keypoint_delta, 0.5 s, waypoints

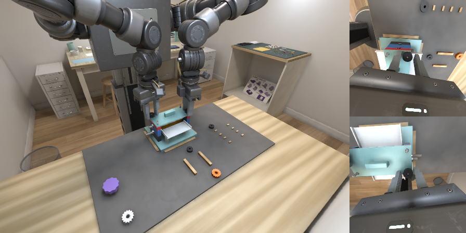R -87 373 520, 0 100 0, -74 0 -68, 33. L 59 373 550, 0 100 -1, 38 -1 -92, 33. Base. Camera 497, 1 59 80, 100 -1 0

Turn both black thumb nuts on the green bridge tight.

R500500500465500484536500516 L500500500497500539503500462 B500500500
